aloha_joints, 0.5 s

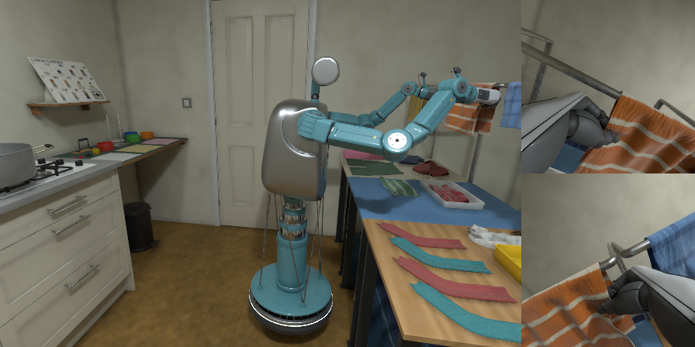R joints 84 21 -31 77 48 -62 83, 713 -111 1267, 38 86 -34, 91 -41 0, 0, tips 17 43 126, 24 55 127, 5 49 126. L joints 83 17 -28 77 45 -64 82, 713 97 1268, 38 -86 -34, -91 -40 0, 0, tips 15 -40 125, 23 -49 125, 4 -48 125. Torso joints 280. Base. Camera 72 -1358 1322, -17 94 -29, 98 18 0
[1.455, 0.303, -0.483, 1.345, 0.777, -1.117, 1.426, 0.00, 0.015, -0.040, 0.125, 0.023, -0.049, 0.125, 0.004, -0.048, 0.125, 1.472, 0.366, -0.538, 1.350, 0.837, -1.085, 1.446, 0.00, 0.017, 0.043, 0.126, 0.024, 0.055, 0.127, 0.005, 0.049, 0.126, 0.280, 0.000, 0.000, 0.000]

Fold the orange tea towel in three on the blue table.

[1.455, 0.303, -0.483, 1.345, 0.777, -1.117, 1.426, 0.00, 0.017, -0.061, 0.116, 0.020, -0.036, 0.120, 0.004, -0.043, 0.123, 1.472, 0.364, -0.539, 1.350, 0.835, -1.085, 1.448, 0.00, 0.017, 0.067, 0.116, 0.020, 0.039, 0.120, 0.005, 0.042, 0.121, 0.280, 0.000, 0.000, 0.000]
